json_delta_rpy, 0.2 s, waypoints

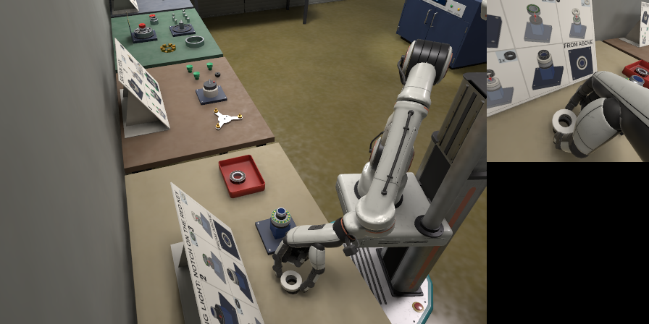R 425 368 31, 25 36 -90, 83 -56 0, 31, tips 22 30 176, 22 103 178, 9 61 97, -13 57 86, -29 56 78. Base. Camera 553 853 904, 0 -74 -67, -100 2 -2

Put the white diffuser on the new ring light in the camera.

{"arm": {"position": {"x": -0.4, "y": 0.2, "z": 9.9}, "grip": 0.12, "thumb": {"thumb_x": 0.2, "thumb_y": 6.3, "thumb_z": -0.9}, "index": {"index_x": 0.6, "index_y": -5.5, "index_z": -0.7}, "middle": {"middle_x": 0.0, "middle_y": 0.2, "middle_z": -2.9}, "ring": {"ring_x": -0.6, "ring_y": 1.0, "ring_z": -2.9}, "little": {"little_x": -0.1, "little_y": 0.9, "little_z": -2.1}}, "base": {"forward": -0.1, "left": -0.1, "turn_left": 0.0}}
